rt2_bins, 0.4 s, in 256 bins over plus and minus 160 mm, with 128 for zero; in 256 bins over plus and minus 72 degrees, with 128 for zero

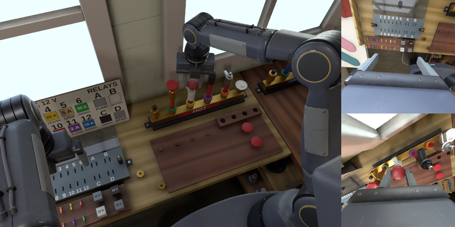R 535 -76 174, 0 0 -100, -39 -92 0, 37. L 337 350 278, 0 0 -100, 0 -100 0, 110. Base. Camera 38 193 884, 49 -19 -85, -35 -94 1

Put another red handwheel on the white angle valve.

0 128 128 116 128 128 128 191 128 128 128 128 128 128 0 128 128 128
